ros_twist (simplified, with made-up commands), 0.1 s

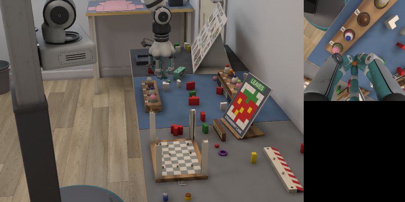R 440 -65 131, 0 -1 -100, 91 -42 0, 12, tips 0 -13 147, 13 -4 147, 8 12 147, -8 12 147, -13 -4 147. Base. Camera -121 -1567 756, 29 86 -42, 94 -33 -3

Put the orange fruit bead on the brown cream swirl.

twist: {linear: {x: -0.054, y: 0.214, z: -0.029}, angular: {x: 0.00, y: 0.00, z: 0.00}}
gripper: {position: 0.000}
thumb: {thumb_x: 0.000, thumb_y: 0.000, thumb_z: 0.000}
index: {index_x: 0.000, index_y: 0.000, index_z: 0.000}
middle: {middle_x: 0.000, middle_y: 0.000, middle_z: 0.000}
ring: {ring_x: 0.000, ring_y: 0.000, ring_z: 0.000}
little: {little_x: 0.000, little_y: 0.000, little_z: 0.000}
cmd_vel: {linear: {x: 0.000, y: 0.000}, angular: {z: 0.00}}
